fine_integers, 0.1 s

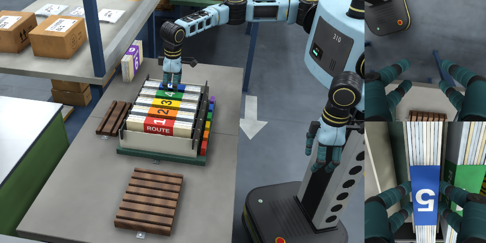R 603 -188 106, 0 0 -100, 38 93 0, 31, tips 19 -23 130, 19 24 131, -19 24 131, -19 -23 130. L 309 343 181, 0 0 -100, 25 97 0, 43, tips 19 30 131, 19 -30 131, -19 -29 131, -19 30 132. Base. Camera 814 888 811, -18 -76 -62, -98 21 2
60304,-18841,10565,6020,30827,-17,3069,1858,-2329,13037,1857,2359,13051,-1857,2364,13068,-1857,-2320,13048,30919,34317,18150,3995,31156,-16,4302,1852,2952,13129,1857,-2970,13092,-1857,-2938,13128,-1857,2992,13153,0,0,0

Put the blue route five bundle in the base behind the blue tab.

60239,-18836,10533,6018,30832,-17,1749,1858,-2429,13037,1857,2459,13051,-1857,2464,13069,-1857,-2420,13048,30891,34323,18148,3997,31156,-17,4347,1853,2967,13129,1857,-3030,13092,-1857,-2944,13134,-1857,3000,13147,6,-5,0
